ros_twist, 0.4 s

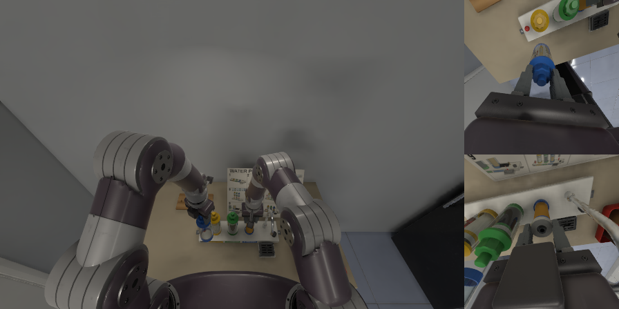R 434 -88 161, 0 -1 -100, 0 -100 1, 42. L 350 117 350, -1 0 -100, -51 -86 1, 36. Base. Camera 24 1 1015, 71 1 -70, 1 -100 0

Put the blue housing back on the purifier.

right_twist: {linear: {x: 0.001, y: -0.001, z: 0.000}, angular: {x: 0.00, y: 0.01, z: 0.01}}
right_gripper: {position: 0.059}
left_twist: {linear: {x: 0.000, y: 0.000, z: 0.000}, angular: {x: 0.00, y: 0.00, z: 0.00}}
left_gripper: {position: 0.000}
cmd_vel: {linear: {x: 0.000, y: 0.000}, angular: {z: 0.000}}
